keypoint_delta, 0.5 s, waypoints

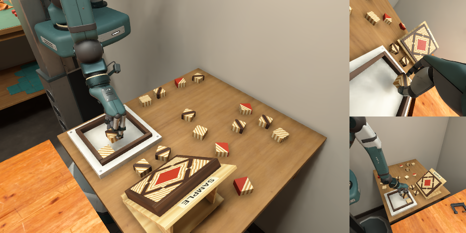R -180 500 496, -16 98 -13, 66 0 -75, 20, tips 15 22 125, 15 71 126, 7 44 65. Base. Camera 575, 0 67 75, 100 0 0

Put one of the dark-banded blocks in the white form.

R498513503508499481489498505t500508499i501492499m500500501 B500500500
